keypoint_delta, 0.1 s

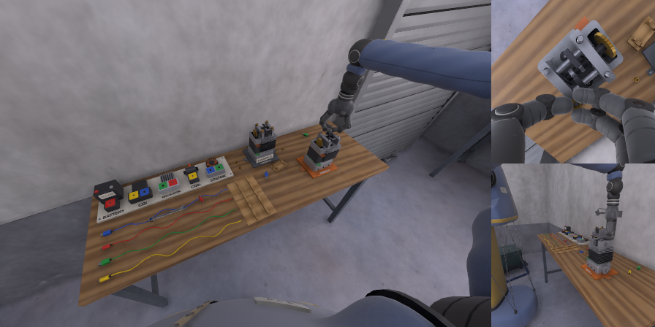R 436 585 756, 0 100 -1, -93 0 36, 0, tips 0 -12 158, 15 9 159, -15 8 159. Base. Head -4 47. Camera 793, 0 74 67, 100 1 0

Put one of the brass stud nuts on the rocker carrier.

R498501498494500494503500507t500504498i500499499m500499499 B500500500 E501500
